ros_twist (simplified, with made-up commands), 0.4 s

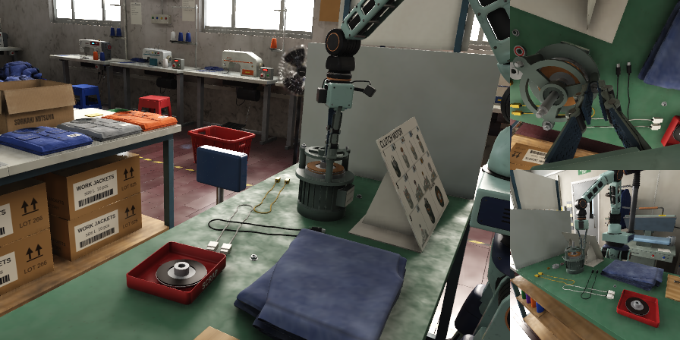R 472 -45 210, 0 1 -100, -56 83 0, 12. Base. Camera 63 1067 520, 48 -82 -31, -86 -51 5

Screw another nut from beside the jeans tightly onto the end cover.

twist: {linear: {x: 0.002, y: -0.001, z: 0.002}, angular: {x: -0.01, y: 0.00, z: 0.49}}
gripper: {position: 0.028}
cmd_vel: {linear: {x: 0.000, y: 0.000}, angular: {z: 0.000}}
